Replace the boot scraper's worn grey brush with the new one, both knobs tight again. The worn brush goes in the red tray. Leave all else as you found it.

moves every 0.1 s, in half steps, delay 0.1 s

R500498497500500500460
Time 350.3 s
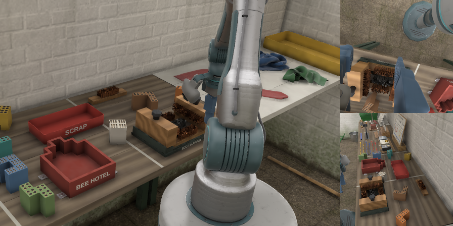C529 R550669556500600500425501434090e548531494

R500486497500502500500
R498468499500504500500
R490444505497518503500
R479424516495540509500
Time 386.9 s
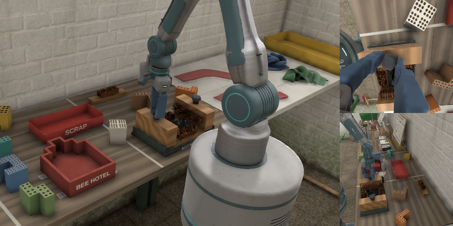C529 R503678581499600500465500594035e539532544

R491498487500390500500
R491498484500380500500
R495498480499378501500
R500498479498378501500
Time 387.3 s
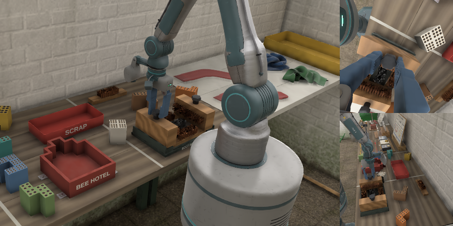C529 R501678578500600500408500540035e538532542

R504498478498378501500
R508498479498378502500
R513498480498378502500
R515498482497378501500
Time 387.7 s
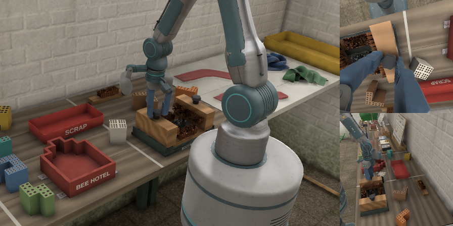C529 R500678575500600501407500464035e538532541

R519498486497378501500
R523498489497378500500
R524498493497378499500
R525498499498378499500
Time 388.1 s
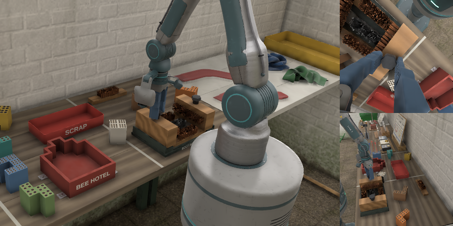C529 R504678572500600501482501402035e540530539

R524498502498378498500
R523498508498378500500
R520498510498380499500
R517498514499380497500
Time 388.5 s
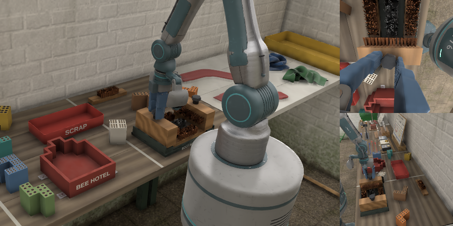C529 R507678573499600500557501418035e542530539

R512498516500378497500
R508498518502378499500
R503498518502380499500
R499498518502380500500
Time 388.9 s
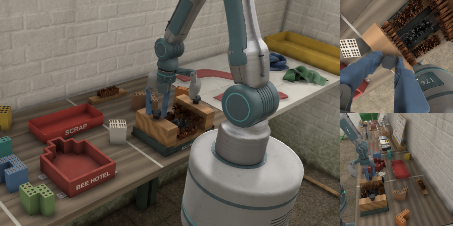C529 R509678576499600499600501493035e542530541

R498498514502406500500
R500498506502454501500
R502498501502488501500
hold
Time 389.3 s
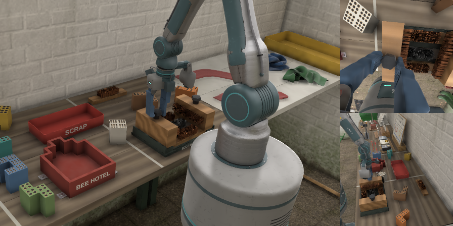C529 R509678579500600499584500555036e542531543

hold
R503498499503500499512
hold
hold
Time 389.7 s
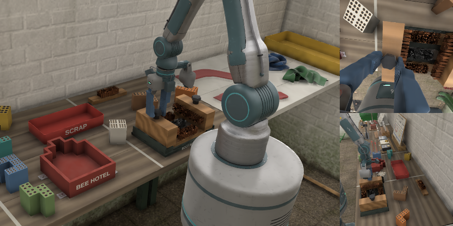C529 R509678579500600500583500555036e542531543

hold
R503498495500528500500
R510498488500574500500
R512498482500608500500
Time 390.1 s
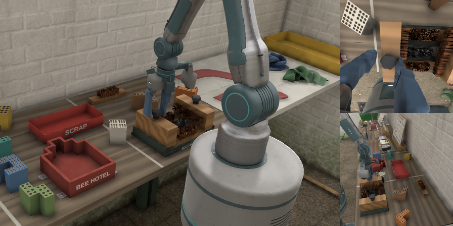C529 R509678578500600500591500542048e542531542

R507498479500620500500
R499498478500622500500
R492498477500622498500
R488498479499622498500
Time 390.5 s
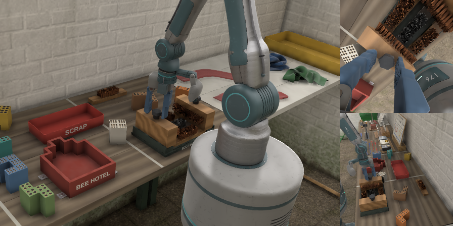C529 R510678574500600501590500457048e543530540

R484498482500620500500
R482498487500620500500
R479498492500622500500
R480498497500622500500
